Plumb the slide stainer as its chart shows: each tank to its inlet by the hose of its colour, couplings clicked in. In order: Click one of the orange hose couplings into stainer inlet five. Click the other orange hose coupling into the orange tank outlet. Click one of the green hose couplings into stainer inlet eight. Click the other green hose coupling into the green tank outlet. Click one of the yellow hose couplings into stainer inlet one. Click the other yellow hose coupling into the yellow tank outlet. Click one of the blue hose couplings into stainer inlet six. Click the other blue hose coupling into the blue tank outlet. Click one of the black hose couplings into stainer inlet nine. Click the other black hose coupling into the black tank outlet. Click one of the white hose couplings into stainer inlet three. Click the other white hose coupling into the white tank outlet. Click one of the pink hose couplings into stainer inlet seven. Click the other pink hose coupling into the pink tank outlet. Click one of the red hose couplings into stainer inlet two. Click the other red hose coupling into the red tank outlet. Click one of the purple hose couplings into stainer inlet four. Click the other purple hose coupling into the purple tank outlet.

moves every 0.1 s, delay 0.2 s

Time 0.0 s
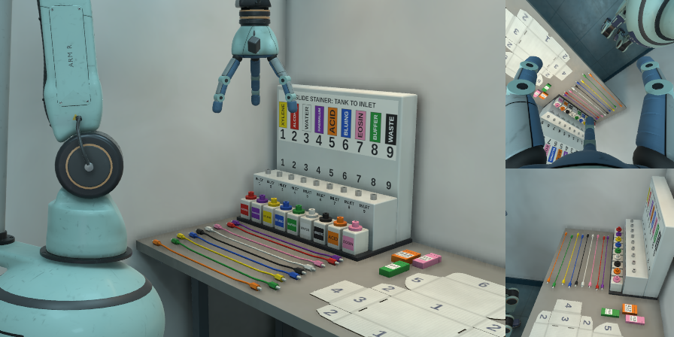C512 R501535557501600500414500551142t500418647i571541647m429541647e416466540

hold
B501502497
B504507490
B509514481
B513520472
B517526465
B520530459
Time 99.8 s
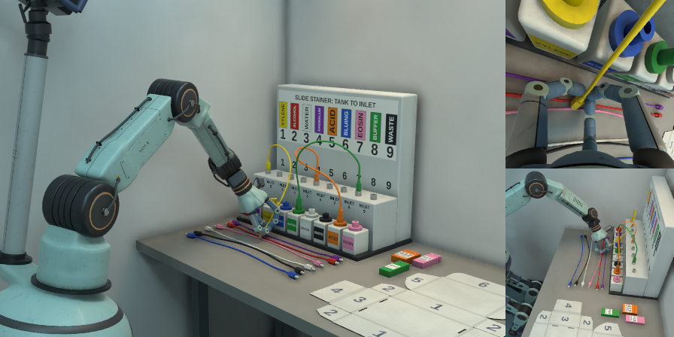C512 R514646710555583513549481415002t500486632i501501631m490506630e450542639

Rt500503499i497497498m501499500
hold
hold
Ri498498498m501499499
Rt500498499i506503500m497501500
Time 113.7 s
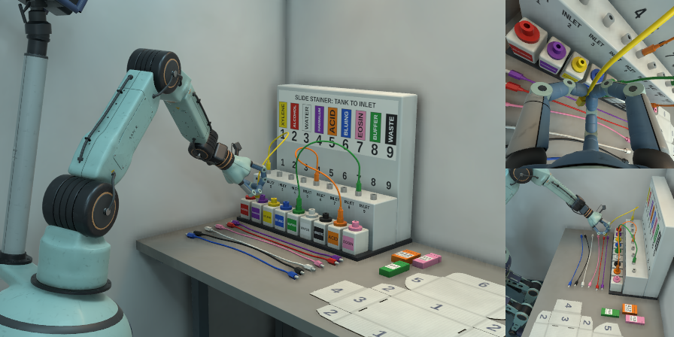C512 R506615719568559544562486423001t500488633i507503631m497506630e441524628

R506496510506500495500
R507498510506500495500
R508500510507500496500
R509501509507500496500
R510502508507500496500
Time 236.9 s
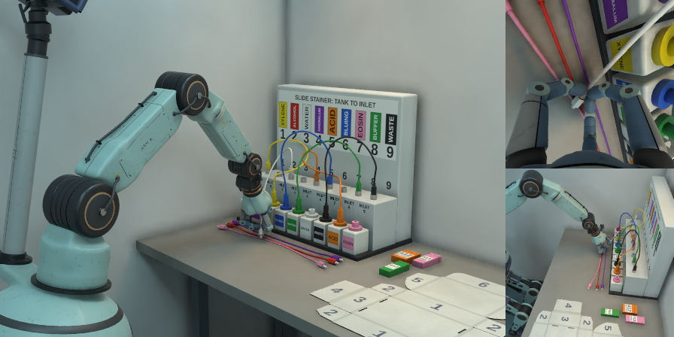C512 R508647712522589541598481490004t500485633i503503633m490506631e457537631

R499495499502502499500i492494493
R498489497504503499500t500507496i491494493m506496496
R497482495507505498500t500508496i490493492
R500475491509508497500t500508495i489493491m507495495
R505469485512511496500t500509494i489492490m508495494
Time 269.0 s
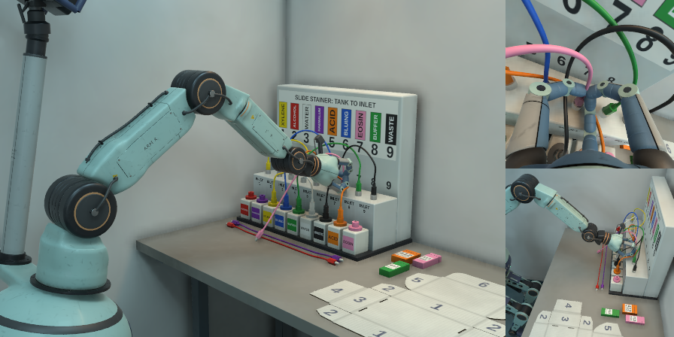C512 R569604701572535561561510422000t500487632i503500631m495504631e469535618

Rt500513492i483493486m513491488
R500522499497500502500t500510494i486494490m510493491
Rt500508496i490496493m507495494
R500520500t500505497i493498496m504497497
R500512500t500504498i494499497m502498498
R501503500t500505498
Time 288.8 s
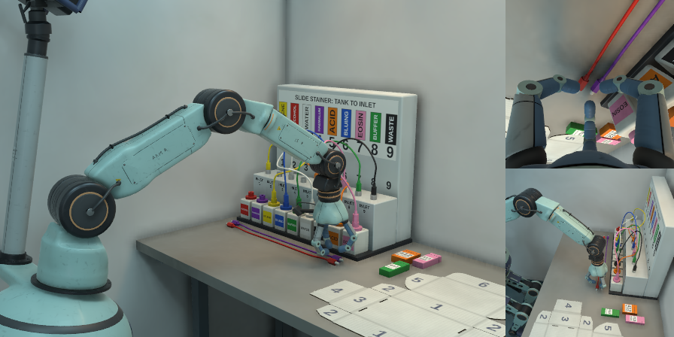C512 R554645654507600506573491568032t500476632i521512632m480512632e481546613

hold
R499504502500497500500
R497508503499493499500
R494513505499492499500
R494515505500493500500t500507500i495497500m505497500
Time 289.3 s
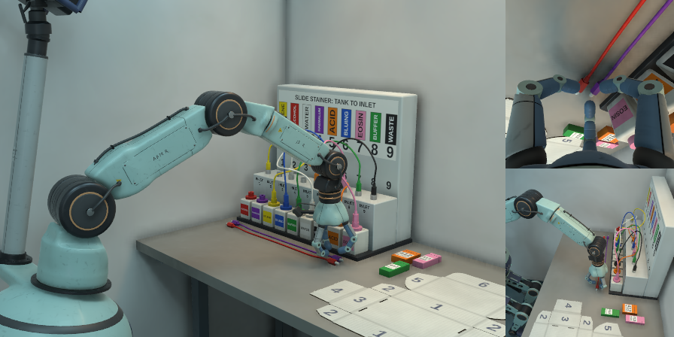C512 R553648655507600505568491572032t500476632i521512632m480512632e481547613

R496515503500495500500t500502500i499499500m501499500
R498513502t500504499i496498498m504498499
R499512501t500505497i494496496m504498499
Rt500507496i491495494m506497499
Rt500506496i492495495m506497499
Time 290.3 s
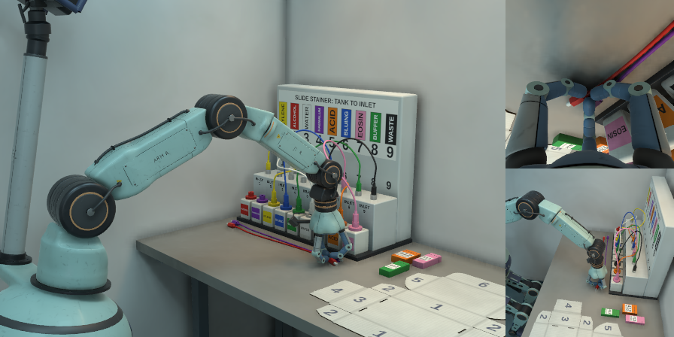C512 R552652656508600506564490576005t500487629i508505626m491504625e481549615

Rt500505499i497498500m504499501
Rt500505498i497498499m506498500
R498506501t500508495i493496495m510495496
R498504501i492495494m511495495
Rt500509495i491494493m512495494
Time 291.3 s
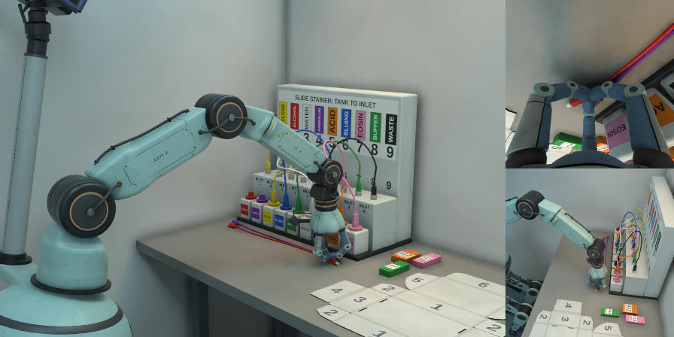C512 R552652656508600506564490576000t500493629i505504629m493503628e481548615

Rt500509494m514494491
Rt500505496i493495493m509496494
Rt500494501i504501500m498502500
Rt500484504i514507503m489508503
Rt500483505i515508504m486510505
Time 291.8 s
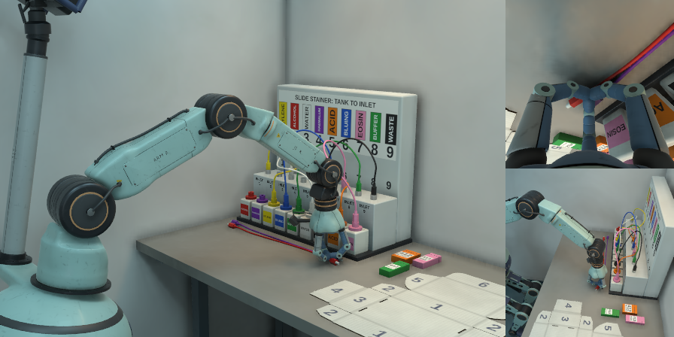C512 R552652656508600506564490576000t500492629i505504629m492503628e481548615

Rt500488502i513507503m485511506
Ri509505502m485509507
Rt500499499i507504501m484509507
Rm486508506
Rm487508507
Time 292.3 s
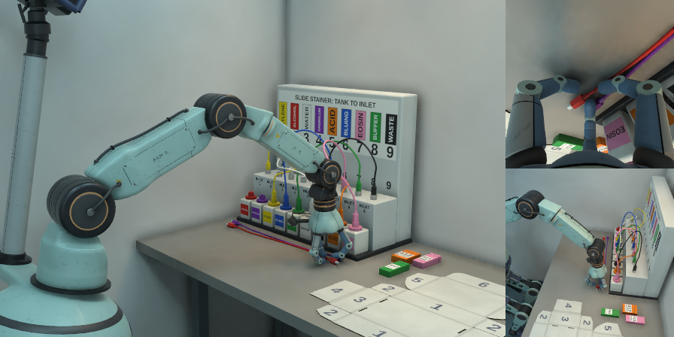C512 R551652656508600506564491576032t500476633i522512632m480512631e480548615

Ri502502502
R500498500i502502503m504498499
R500493499t500501500i503503502m501499499
R503486495t500506497i494497497m508495496
R506480490t500511494i486492491m513492493
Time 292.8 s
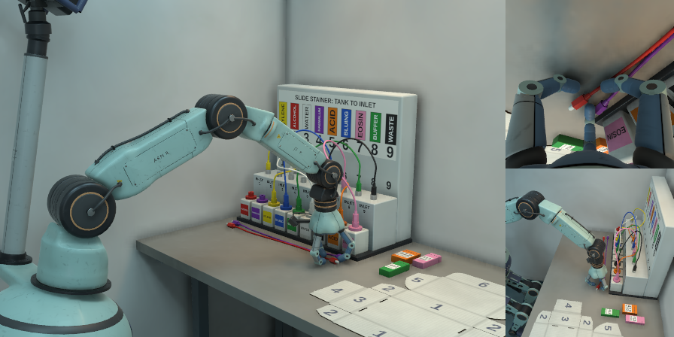C512 R551651656507600506564491576038t500476633i524514633m473516634e481548614

R506484492t500499501i498498500m503498499
Rt500498501i499499500m504498498
Rt500493504i506503505m498501503
R500500500t500496501m499501501
hold
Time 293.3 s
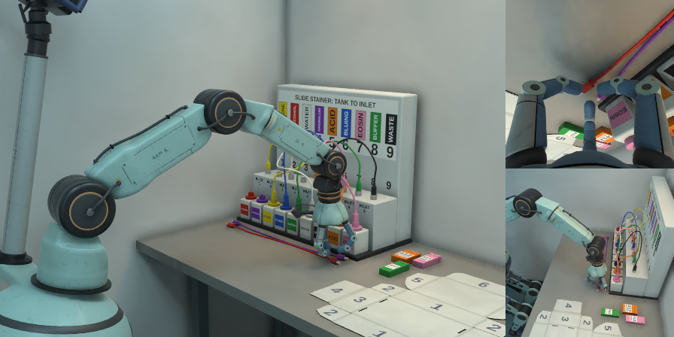C512 R553646653507600506564491576028t500478632i519511631m480511632e480546612

R500501501500502499500
R500503502501505498500
R499506504502507497500
R499508506503509496500
R500510507503508496500
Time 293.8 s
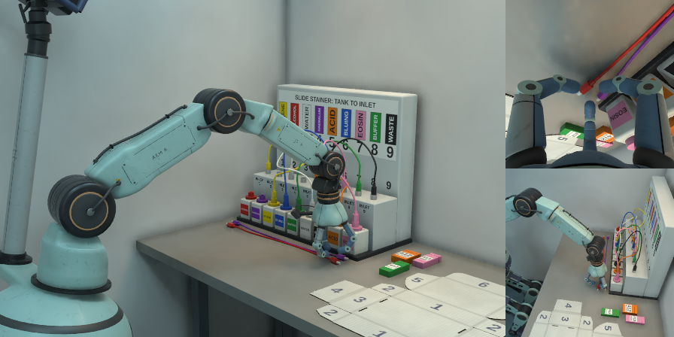C512 R553647654510599507569488572032t500476632i520512633m479512632e480545613

R501512507502505497500t500505500i497498500m503498500
R501513505t500506500i495497500m505497500
R501511503t500504499i496498498m503498499
R500506501t500504500i495498500m504497500
R500503500i496498500m504498500
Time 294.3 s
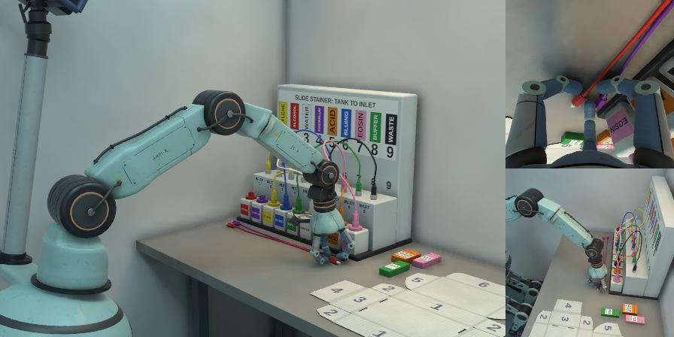C512 R553653657514599509574484566022t500482631i516509632m483510632e480547614

hold
Rt500502501i496497500m504498500
Rt500502501i496497500m504497500
Rt500500501i496497500m499500500
Rt500497501i495497500m499500500
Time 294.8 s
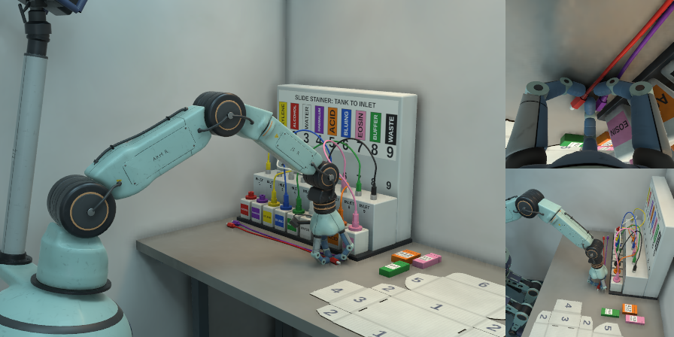C512 R553653657514599509574483566013t500485632i512507633m487508633e480547615

Ri495497499
Ri495497499
Ri495497499
Ri495497500
Ri495497500
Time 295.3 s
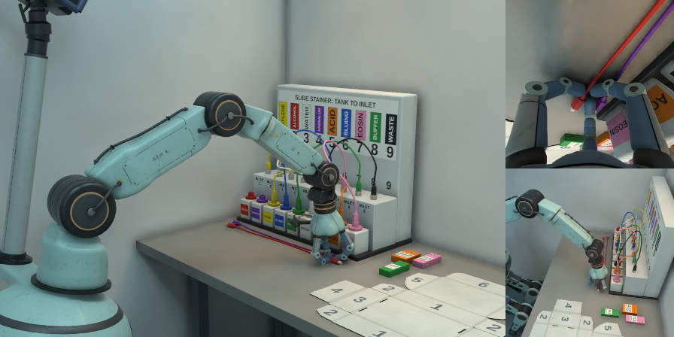C512 R554653658515599509574483566011t500484631i507504633m486508633e480547615

Ri495497500
Rt500500501i498499498m502499499
Rt500504499i494497495m506496496
Rt500507497i491495491m510494493
Rt500507497i490494491m510493493
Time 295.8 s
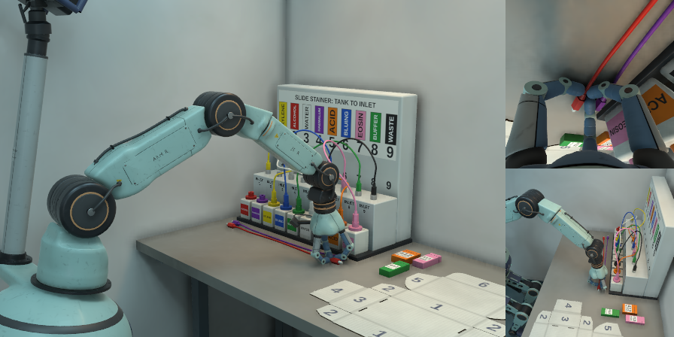C512 R553653657515599509574483566006t500484631i502502632m488508631e480547615

Rt500507497
hold
Rm507495495
Ri490493491
hold
R500500500501501499500t500510495i487491488m511492492
R500495500502503498500t500513493i483489483m514490488
R499489499503505497500t500512493
R499480498505509495500t500509495i487491488m510493492
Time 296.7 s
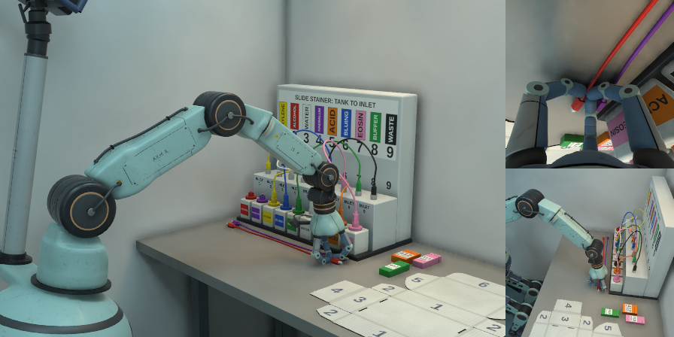C512 R553652657516598510575482564002t500486631i502502632m492506631e479546614

R497473496508512493500
R495466493510515492500
R492464489510517493500
R489464484510518494500i486491488
R486466478510518495500
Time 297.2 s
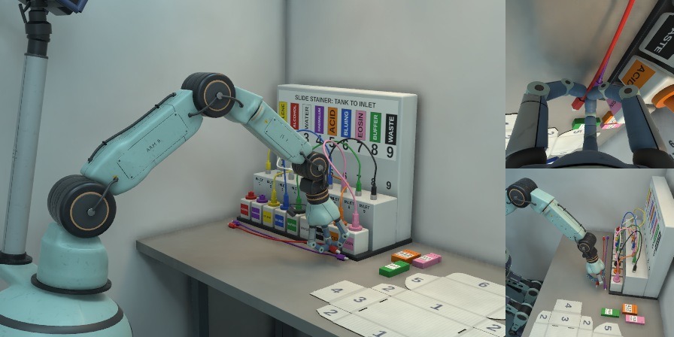C512 R552639655530594517583466544002t500486631i502502632m492506631e470529608

R483467473510519497500
R479468469510520498500i486491487m511492491
R477468466511521498500t500511494i485490486m511492490
R476465462511521497500t500512493i484490484m513491488
R474462459512522497500t500513492i482489482m515490487
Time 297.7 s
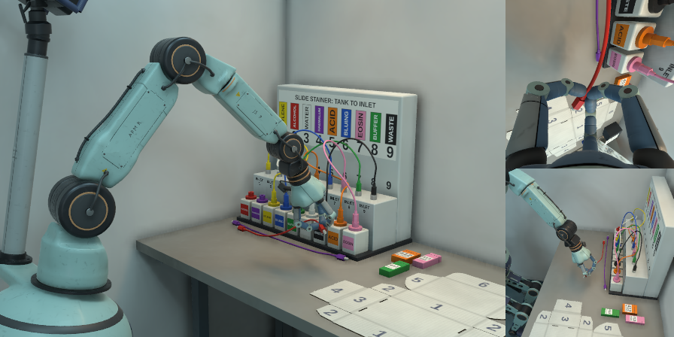C512 R542619640545586522589454499002t500486631i502502633m492506631e452511596

R471459456513523497500t500514491i481488481m516489486
R471459456513522496500
R471459456513521494500
R472460458513520492500m516489485
R472463472513516492500t500514491i481488480
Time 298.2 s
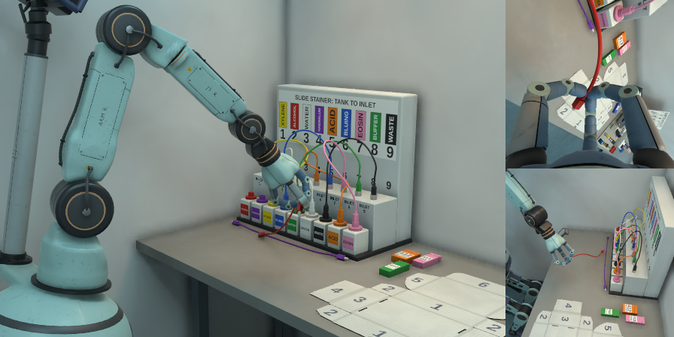C512 R526597617561576521575453453001t500486631i502502633m492506632e422498582

R472471502514507493500
R477482529514500494500
R486495544512496497500
R492503551511495500500
R494506554510494501500
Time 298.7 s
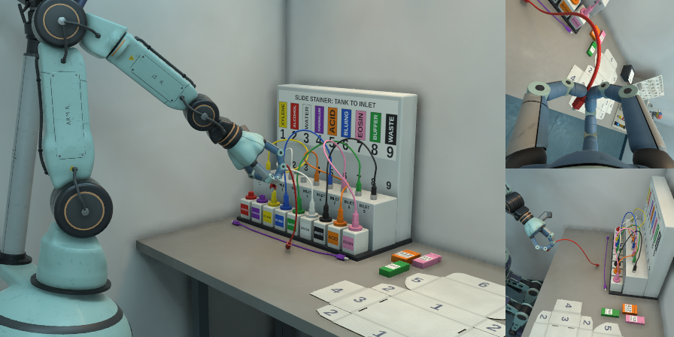C512 R514584621572562531563459434001t500487631i502502633m492506632e403496572

R493506555510494501500
R492506555509494500500
R492506555509494500500
R493506555509495500500
R493506556509495500500
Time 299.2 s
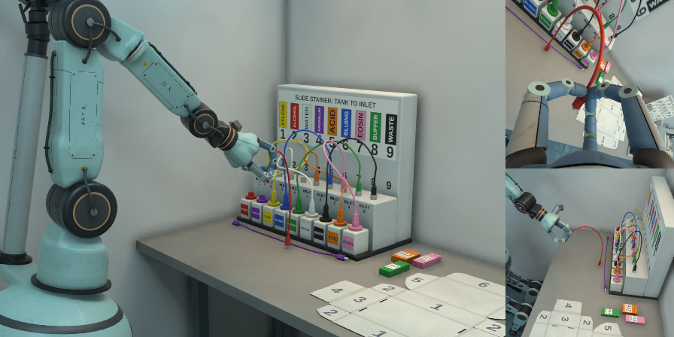C512 R511587649568556548569472434001t500487631i502502633m492506632e417497577

R492507558509495500500
R492507560509495499500
R492507561509495498500
R492508561509495498500
R493508561509496498500
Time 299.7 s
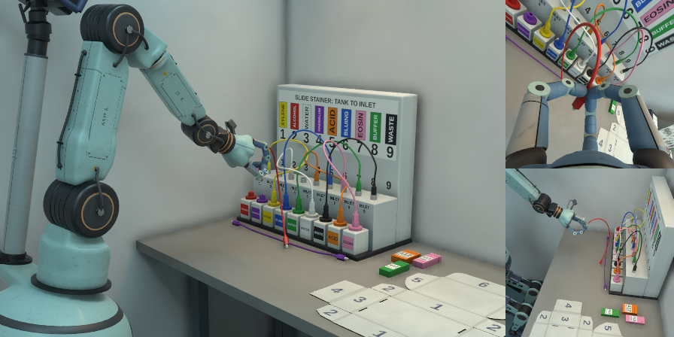C512 R507590680565546561574482435001t500487631i502502633m492506632e430501591

R493508562509497498500
R492508562509497498500
R492508561509497498500
R494508560510498497500
R498508556509499497500
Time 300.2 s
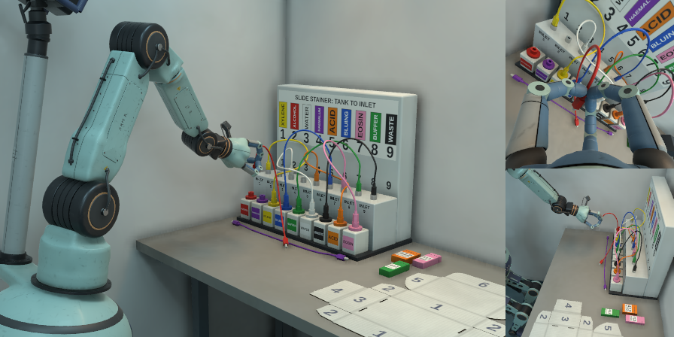C512 R503593710563535570576489436001t500487631i502502633m492506632e439512613

R504508550508500497500
R511506540507501497500
R517505533507503498500
R521505528507503498500
R522505524506503497500
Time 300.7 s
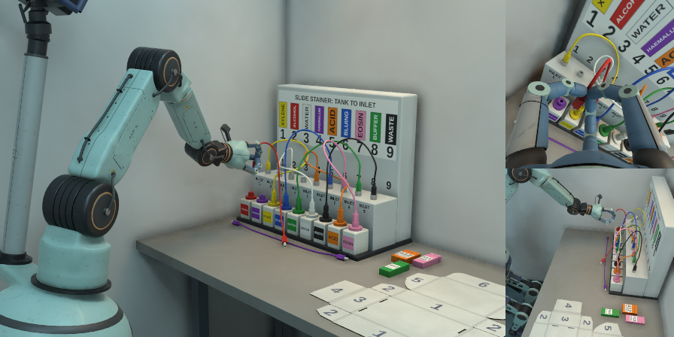C512 R506596735565521573575495434001t500487631i502502633m492506632e443526630

R520504520505503498500
R517503518504502499500
R515503516502501499500t500513492i482489483m514490487
R514503515t500510494i485490486m511492490
R514502514
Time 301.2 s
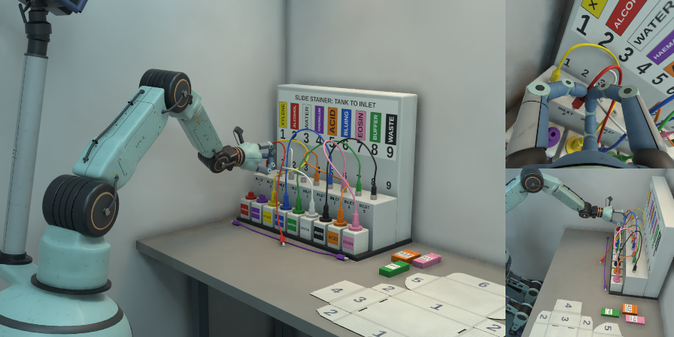C512 R518597748569512571571499430001t500487631i502502633m492506632e447539639

R513501513
R511501511499499500500i485490486
R509501509
R506500506
hold
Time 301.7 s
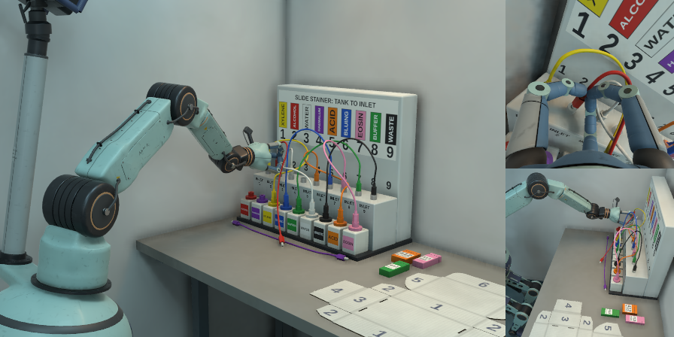C512 R524598754569513571572498430002t500486632i502502633m492506632e450546642

hold
Rt500509495i487492489m509493492
Ri487491488
R499502499i488492489
R497504497499500502500i487492489
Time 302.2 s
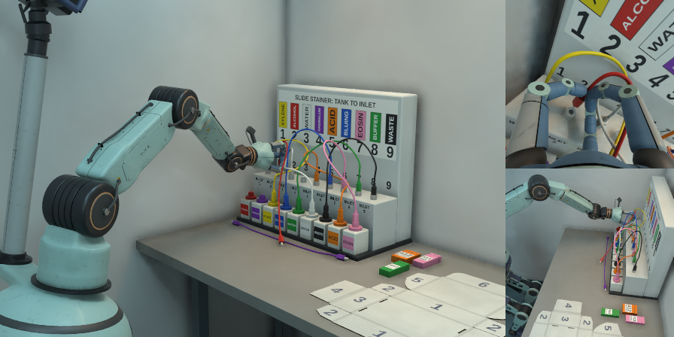C512 R525598755569513571572498431002t500486632i502502633m492506632e450547643

R497505496499500503500i487491488
R499505498t500510494i486491487m510493491
R502505500500500501500m511492490
R503505501t500511494i485490486
R501505500t500511493i484490485m512492489
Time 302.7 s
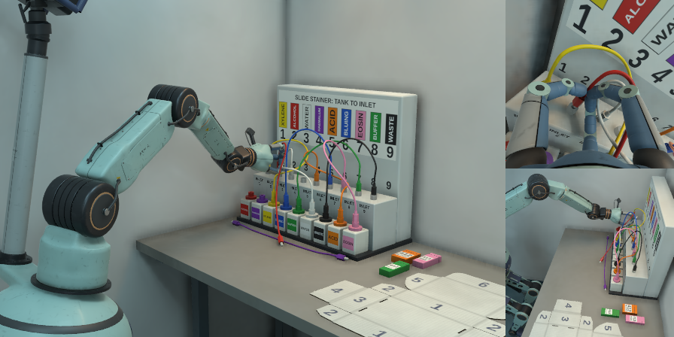C512 R524601754569515571572500431002t500486632i502502633m492506632e450546642

R500507500t500512493i484489484m513491488
R499509500t500512492i483489483
R499508500t500513492i482489483m514490487
Ri482488482
R500506501t500514491i481488481m515490486
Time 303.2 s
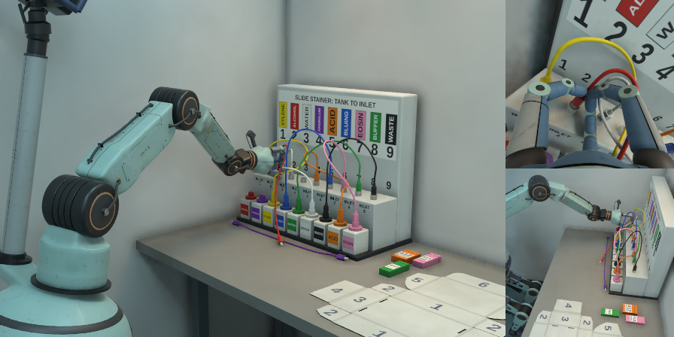C512 R524602754569515571572500431001t500487632i502502633m492506632e451547643

Ri481488480m516489485
R500506501498500502500t500514490i480487479m516489484
R500507501494500505500t500515490
R500509502491500508500i479487478m517488483
R500511502490500509500t500516489i478486477m518488482
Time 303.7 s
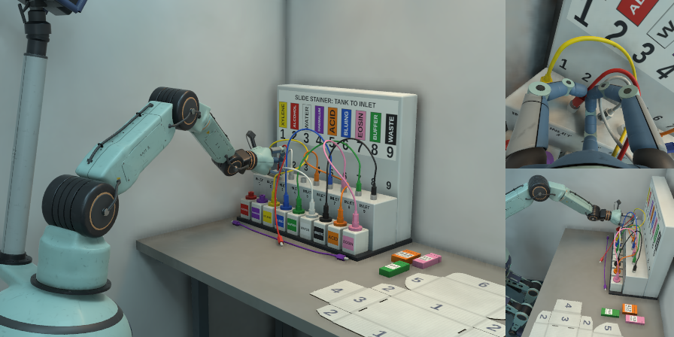C512 R524602754568517571572500430001t500487632i502502633m492506632e450547642

R499516501490500509500i478486476m518488481
R498521501492499507500t500517488i477486475m519487480
R498521502494499505500
R499522501t500518487i476485474m519486479
Ri476485473m520486479
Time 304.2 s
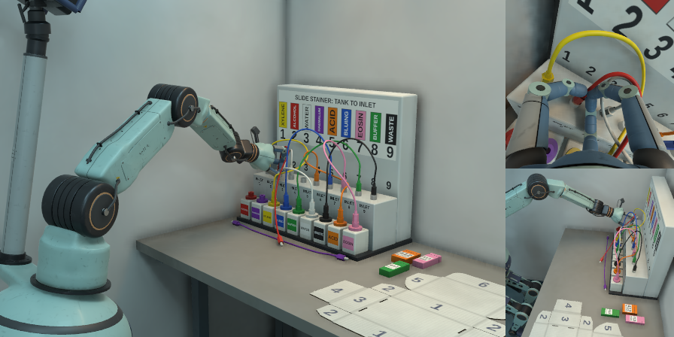C512 R524604754565535568572500431001t500487632i502502633m493507632e450546642

Rt500518486i476485472m520486478
Rt500519486i475485471m521486477
R500518501
R500510501
R500502500
R500498500
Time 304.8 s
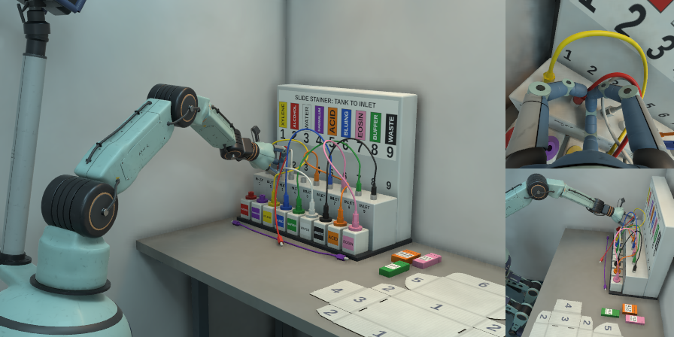C512 R524604754564537567572500431001t500487632i502503633m493507632e450545642

R500496500
Ri475484471
Rt500517488i477485475m519487480
Rt500519486i475484471m521486477
hold
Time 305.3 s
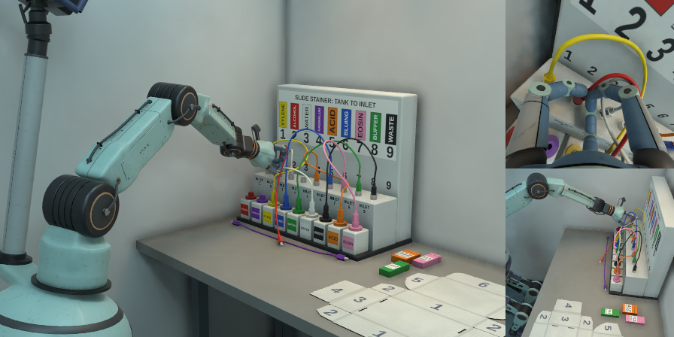C512 R524603755564539567572500431001t500488632i502503633m493506632e450544641

R500500500
R500503500
R500506499t500518487i476485473m520486478
R500505499t500511492i487491484m513491487
R500503500t500502498i503500496m500498497
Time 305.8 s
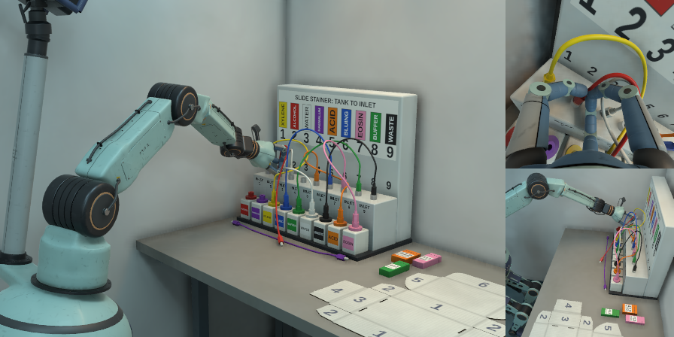C512 R524604755564538567572500431001t500488632i502503633m493506632e450545641

R500501500t500497500i511505499m494502500
R500499499t500496502i513505500m494501501
R500497499t500496502i514505501
R499497499i511504501m496500501
R496498497500500501500
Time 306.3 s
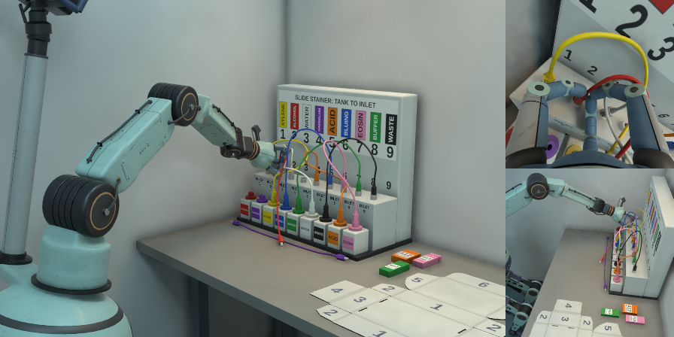C512 R524603754564538567572500431014t500484633i513507632m488508632e450544641

R494498494t500501500
R492497492i502501501
R492497492t500506500i495498501m504498500
R492499493500501499500i491496500
R493499494501501497500i495498500m504498500
